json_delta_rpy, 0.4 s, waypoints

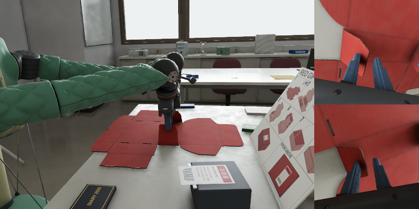R 903 122 830, -7 32 -95, -21 92 32, 25. L 864 280 829, 7 -32 -94, 21 -92 33, 25. Base. Camera 1191 -664 1142, -37 89 -28, 92 38 -3

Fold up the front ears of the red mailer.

{"right": {"position": {"x": -16.3, "y": -109.1, "z": 24.5}, "rotation": {"roll": -11.2, "pitch": -2.3, "yaw": 0.3}, "grip": 0.47}, "left": {"position": {"x": -62.3, "y": 92.0, "z": 24.6}, "rotation": {"roll": 11.1, "pitch": 2.4, "yaw": 0.2}, "grip": 0.47}}
